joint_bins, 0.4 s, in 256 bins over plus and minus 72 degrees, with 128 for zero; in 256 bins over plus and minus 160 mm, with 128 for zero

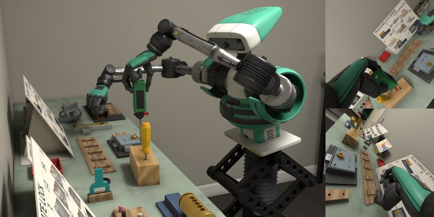R joints 100 73 -88 86 131 -53 -60, 587 -314 106, 22 20 -95, 51 81 29, 8, tips 17 31 106, 18 63 107, 7 43 74, -10 41 66, -21 39 59. L joints 128 38 -85 99 90 -81 44, 521 53 291, 1 0 -100, -94 35 -1, 36, tips 20 -20 125, 24 -72 126, 6 -69 126, -10 -43 56, -22 -42 51. Torso joints 200. Base. Camera 922 1314 577, -35 -90 -26, -93 37 -1

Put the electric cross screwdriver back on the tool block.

128 128 128 128 128 128 128 21 128 128 128 128 128 128 128 128 128 128 128 128 128 128 128 127 130 127 131 126 129 131 55 129 128 128 128 128 128 128 128 128 128 128 128 128 128 128 128 128 128 128
